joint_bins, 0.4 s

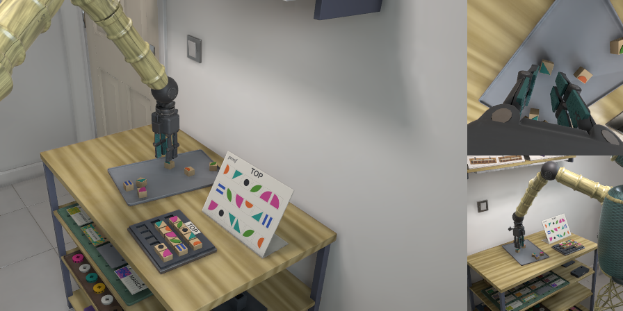R joints 118 -11 -14 88 -147 35 -12, 822 -237 70, 0 0 -100, -22 -98 0, 34. Torso joints 701. Base. Camera -412 -933 825, 83 30 -47, 36 -93 4

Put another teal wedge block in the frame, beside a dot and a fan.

125 126 127 124 127 128 127 78 128 128 128 128
